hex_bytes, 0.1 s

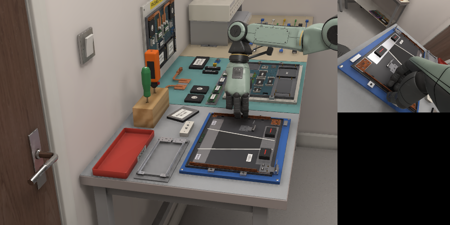R 215 728 1571, 5 98 18, -25 19 -95, 13, tips 20 40 148, 31 72 150, 8 72 150, -13 49 80. Base. Camera 753, -2 42 91, 100 5 0

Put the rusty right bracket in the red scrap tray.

7FA805815800800800E34800800800800800800800800800800800800800800800
